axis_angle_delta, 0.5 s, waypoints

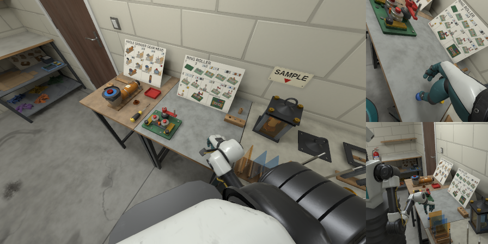R 293 -292 59, 0 0 -100, 96 -27 0, 36, tips 15 21 124, 24 72 126, 6 73 125, -10 40 66, -21 39 59. Base. Head -22 52. Camera 58 -33 701, 57 -23 -79, -38 -93 0

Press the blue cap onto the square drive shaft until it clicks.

position: -2.7 -1.2 -2.5; rotation: -0.09 0.02 -1.00 4.5; gripper: 3.6; thumb: 0.0 0.0 0.0; index: 0.0 0.0 0.0; middle: 0.0 0.0 0.0; ring: 0.0 0.0 0.0; little: 0.0 0.0 0.0
base: 0.0 0.0 0.0
head: 0.5 0.1
